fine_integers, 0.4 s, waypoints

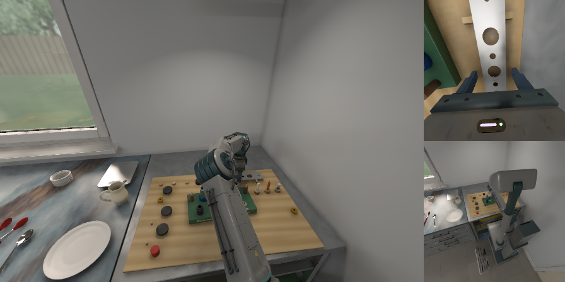R 679 -102 943, 0 -1 -100, 100 -4 0, 78. Base. Camera 14 137 1538, 87 -13 -48, -14 -99 0
67903,-10211,94317,22596,21729,-43,7841,0,0,0

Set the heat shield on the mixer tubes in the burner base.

67875,-10179,93031,22631,21772,65,3841,1,3,1
